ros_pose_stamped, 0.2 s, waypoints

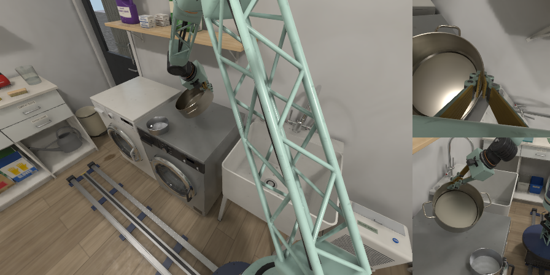R 989 79 257, 54 -50 -68, -9 -84 54, 4. Base. Camera 62 201 742, 72 -8 -69, -11 -99 0
pose: {position: {x: 0.9891, y: 0.0793, z: 0.2567}, orientation: {x: 0.916, y: 0.037, z: 0.282, w: 0.283}}
gripper: {position: 0.0042}
base: {forward: 0.0000, left: 0.0000, turn_left: 0.000}

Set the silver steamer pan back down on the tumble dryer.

pose: {position: {x: 0.9807, y: 0.0297, z: 0.2332}, orientation: {x: 0.933, y: -0.033, z: 0.274, w: 0.229}}
gripper: {position: 0.0000}
base: {forward: -0.0004, left: -0.0002, turn_left: 0.000}
